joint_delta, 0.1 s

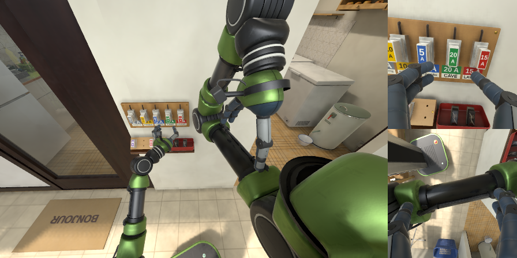R joints 4 78 131 -5 112 3, 258 -224 1312, 2 1 -100, 98 -19 1, 126, tips 0 -75 146, 12 74 147, -12 74 147. L joints -26 13 113 52 -50 50, 639 -114 1071, 92 -39 0, -39 -92 -1, 60, tips 0 39 145, 12 -38 146, -12 -38 146. Torso joints 514. Base. Camera 110 -35 1530, 68 -31 -67, -41 -91 0

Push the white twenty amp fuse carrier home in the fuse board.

R500500500500501500500 L497419572503508492500t500500500i500500500m500500500 B500500500
